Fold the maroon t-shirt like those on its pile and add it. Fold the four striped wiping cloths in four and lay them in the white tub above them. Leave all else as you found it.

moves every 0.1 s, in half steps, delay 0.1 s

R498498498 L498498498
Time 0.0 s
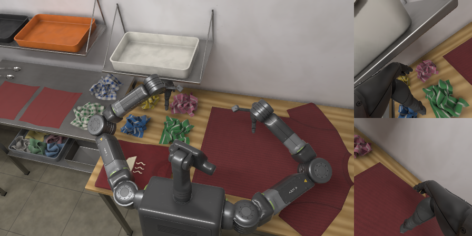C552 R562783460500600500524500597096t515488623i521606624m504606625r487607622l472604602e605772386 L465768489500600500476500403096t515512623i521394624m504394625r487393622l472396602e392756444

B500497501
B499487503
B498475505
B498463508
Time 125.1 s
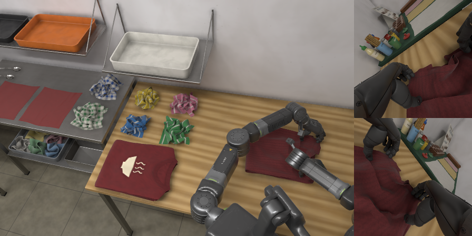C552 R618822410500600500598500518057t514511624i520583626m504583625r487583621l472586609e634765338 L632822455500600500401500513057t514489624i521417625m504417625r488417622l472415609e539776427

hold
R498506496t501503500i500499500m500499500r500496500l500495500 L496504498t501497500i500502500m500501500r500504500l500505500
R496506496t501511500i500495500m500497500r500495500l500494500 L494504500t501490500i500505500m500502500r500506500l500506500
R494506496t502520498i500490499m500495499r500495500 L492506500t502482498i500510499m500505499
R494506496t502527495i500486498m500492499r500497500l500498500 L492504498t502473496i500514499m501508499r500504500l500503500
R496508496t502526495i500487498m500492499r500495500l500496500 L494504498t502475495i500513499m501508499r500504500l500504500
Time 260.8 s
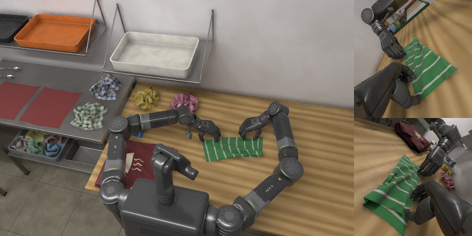C552 R560823464494600500400494504034t515521624i521569625m504570625r487570622l472571609e583780391 L510823464505600500400505503046t515486624i521425625m504425625r488425622l473423610e407774452

R500494498t500502500i500501500m500501500r500501500l500501500 L496492498t500494501i500503500m500502500r500506500l500506500
R498484498t500500501i500501500m500501500r500502500l500503500 L496482496t501489499i500505499m500503499e498488500
R496472498t500498501r500504500e500482502 L496472494t501488498i500505499m500503499e498480500
R496464498500502498500t500498500i500503500m500503500r500504500l500504500 L496464492500498500500t500493499r500503500l500503500
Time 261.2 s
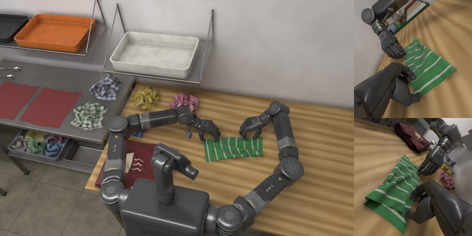C552 R560821464494600500400494504032t515522625i521569625m504569625r487569622l472571609e583779391 L510820464505600500400505503033t516476624i521429625m504428625r488430622l473428610e406771452

R496460496500504498500i500504501r500504500l500504500 L494462486t499500500i500500501m501500500r500499500l500499500
R496460494500506498500i500504500 L494460482500496502500t499505501i500496501m500498501r500495500l500496500
R498458492500506498500t500497500i500504500m500504500r500504500l500504500 L492458474500496502500t499509501i500493501m500494501r500491500l500491500
R496458492500506498500 L492458470500496502500t500508501i500493500r500492500
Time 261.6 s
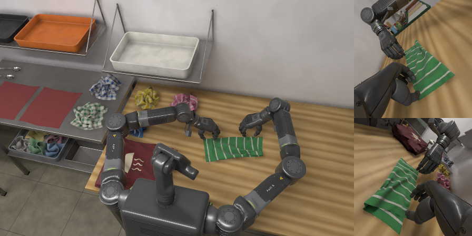C552 R560813464496600500400496508037t515521624i521573625m504573625r487573622l472576609e584775389 L509813461504600500400504500037t515479624i521427625m504426625r487426622l473425610e405766452

R496470494500504498500 L492472478
hold
L498498498
hold
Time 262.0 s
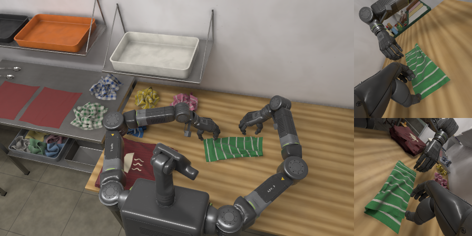C552 R560810463497600500401497510041t515519624i521575625m504575625r487576622l472578609e585774389 L508810458504600500400504499046t515484625i521422625m504422625r487422622l473420610e405764452

hold
hold
hold
R496496498
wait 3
R498496492500508500500t500499500i500501500 L502498502t500501500l500499500
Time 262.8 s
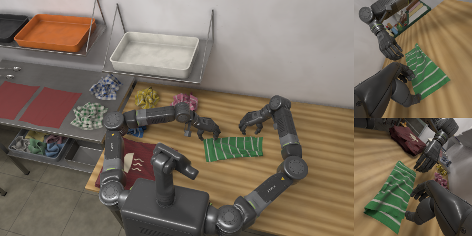C552 R560810463497600500401497510041t515519624i521575625m504575625r487576622l472578609e585774389 L508810458504600500400504500047t515484625i521422625m504422625r487422622l473420610e405764452

R500494484500516500500t500498500m500501500r500501500l501501500 L506496508498502500500m500499500r500499500
R500490476500528502500i500501500 L512494514
R498488470498536502500t500498500i500502500m500502500r500502500l500502500 L516494516496504500500t500501500i500499500m500499500l500499500
R496488468498538502500 L518496518t500501500m500499500
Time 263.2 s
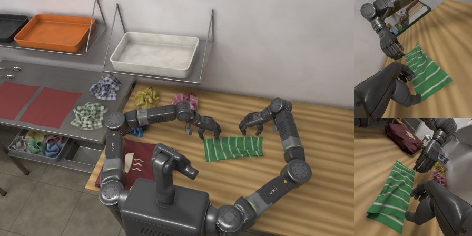C552 R560809460496600501403496523044t515517624i521576625m504576625r487577622l473579609e590774381 L510809460503600499400503501048t515484625i521422625m504422625r487421622l473419610e408765452

R496490468498538502500t500498500i500502500r500502500l500502500e529494440 L518496518496504500500t500502500i500499500m500499500r500499500l500499500
R496492468498540502500l500501500 L516496520498504500500t500501500i500499500
R496492470498540502500i500501500m500501500l500501500 L518496518496506500500t500501500i500499500m500499500r500499500l500499500
R496492470498540502500i500501500r500501500l500501500 L518496516t500501500i500499500r500499500
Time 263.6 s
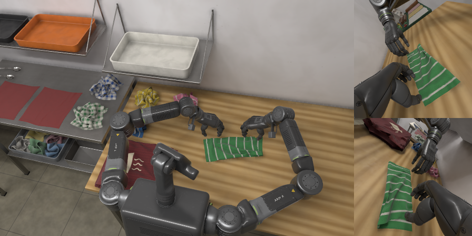C552 R560807454495600500412496548047t514516624i521578625m504578625r487578622l472580609e596773369 L514809464503600496400503503050t515486625i521421625m504421625r487420622l472419610e413767452

R496492474498540504500t501498500i500502500m500502500r500502500l500502500 L516496514496504500500i500499500m500499500r500499500l500498500
R494494474498540504500 L514496514498504500500t500501500i500499500r500499500
R494494476498540502500i500502500m500502500l500502500 L516496512496504500500t500501500i500499500m500499500r500499500
R494494476498538502500t500499500r500501500l500501500 L516496512496504500500t500501500i500499500r500499500
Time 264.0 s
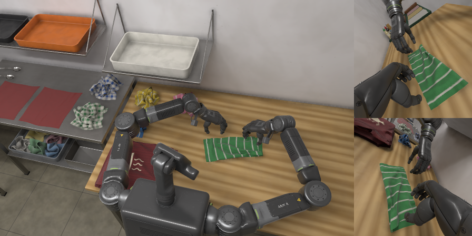C552 R559806449493600500429495570050t515514624i521579625m504579625r487580622l472582609e599773358 L518809467503600494400503507052t515487625i521420625m504420625r487419622l472416610e419768452

R494494478498538502500t500498500m500502500r500501500l500501500 L514498510496504500500t500502500i500499500m500499500r500499500l500499500
R494496478498540502500i500501500r500501500 L514498508498504500500t500501500i500499500m500499500r500499500
R494498480498540502500t500498500i500502500r500502500l500502500 L514498506498504500500t500501500i500499500m500498500r500499500
R494496482498540502500l500501500 L514496504498504500500t500501500i500499500m500499500r500499500
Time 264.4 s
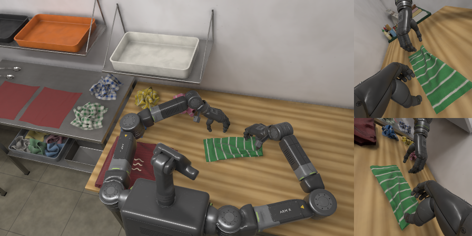C552 R559806445492600501450495587054t515512624i521581625m504581625r487581622l472583609e600772351 L521809470502600491400503509054t515488625i521419625m504419625r487418622l472415610e424769451

R494496486498540502500t500499500m500501500r500502500l500502500 L512498504496504500500i500499500m500499500r500499500l500499500e528498494
R494496488498540502500t500499500i500501500 L512498502496504500500t500501500i500499500r500499500
R494498488498540502500t500499500i500501500m500502500e500488488 L512498500496504500500t500501500i500499500m500499500r500499500
R496498490500540502500t500499500 L512498498498504500500
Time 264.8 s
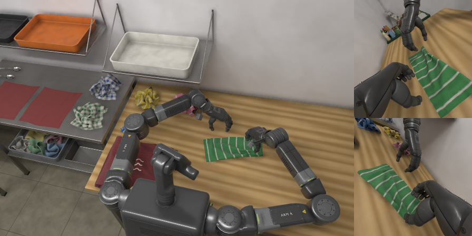C552 R558806442491600502476496597056t515511624i521582625m504582625r487583622l472586609e600771347 L524808470502599488401503512056t515489625i521418625m504418625r487417622l472414610e429769450

R496498492500540502500t500499500i500501500r500501500 L510498496498504500500t500501500i500499500m500499500r500499500
R492500492502540504500t500499500 L510498494498504500500
R488502494502538504500t500499500i500501500r500501500l500501500 L510500496498504498500t500501500i500499500m500499500r500499500l500499500
R486502494502538504500 L510500496498502498500
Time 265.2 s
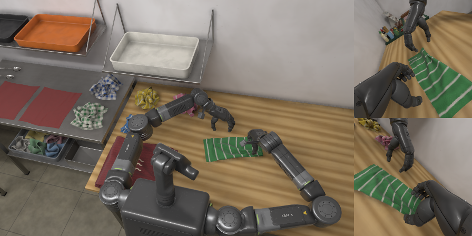C552 R557806441490599505503495600058t515510624i521583625m504583625r487584622l472586609e600770346 L527809470501599487401503515058t515489625i521417625m504417625r487416622l472414610e433770449

R482504496502540502500t500499500i500501500m500501500r500501500 L510502496498502500500t500501500i500499500m500499500r500499500
R480504496502540502500 L510504494496504500500
R478506498502540504500t500499500i500501500 L510506494t500501500i500499500m500499500r500499500l500499500
R474508500502540504500 L510506492498504500500
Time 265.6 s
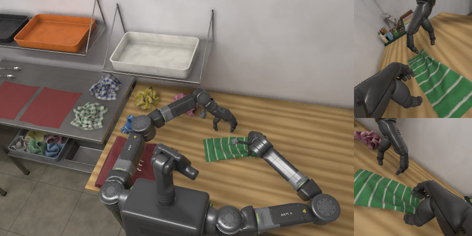C552 R554807440490599509529494595059t515510624i521584625m504584625r487585622l472587609e600771350 L529810469501599484402504517059t515490625i521416625m504416625r487415622l472413610e437771448

R472510500502540504500t500499500i500501500m500501500r500501500l501501500 L510506494498504500500t500501500i500499500r500499500
R472510500502540502500 L510506492
R470510500502540502500t500499500e489494558 L510508492498504500500t500501500m500499500r500499500
R468510502502540504500 L508506492498504500500
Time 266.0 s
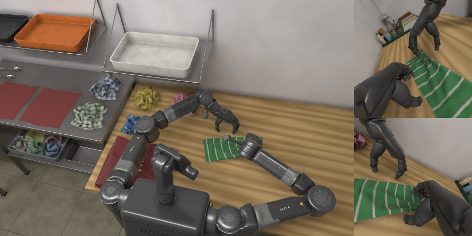C552 R550810440490599513554494584061t515509624i521585625m504585625r487585622l473588609e598771360 L532811468501599483402504519061t515491625i521415625m504415625r487415622l472412610e440772447

R466510502502540504500t500499500i500501500m500501500r500501500l500501500 L508508490496504500500t500501500i500499500r500499500l501499500
R466512504502540504500 L508508490
R466514504502540502500t500499500 L508510488498502500500t500501500m500499500
R464514505502540502500 L506510488498504500500
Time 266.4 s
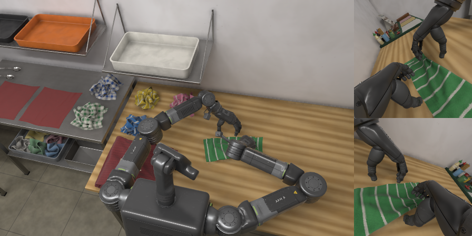C552 R543812441492598517575494566062t515508624i521586625m504586625r487586622l473589609e593771374 L534813467500598481402504521062t515492625i521415625m504415625r487414622l473411609e443774446

R464514505502538502500e465496572 L506510486
R468512504502532502500e469488558 L504508488498502500500
R478510504502524502500e475486540 L502508490498502500500
R486518502500514502500e486488522 L502516494
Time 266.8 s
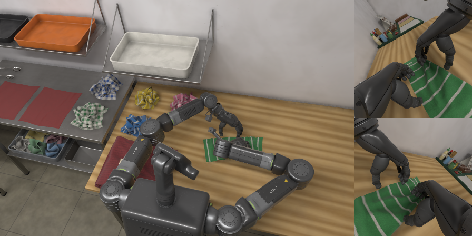C552 R538815442495598520588495546063t515508624i521586625m504586625r487586622l473589609e587770386 L535816465500598479403505523063t515492625i521414625m504414625r487414622l473411609e445775445

R494528500e494490508 L500526496
R498530498e498496502 L498530498
R498526498 L496526498
R498518498 L496518500
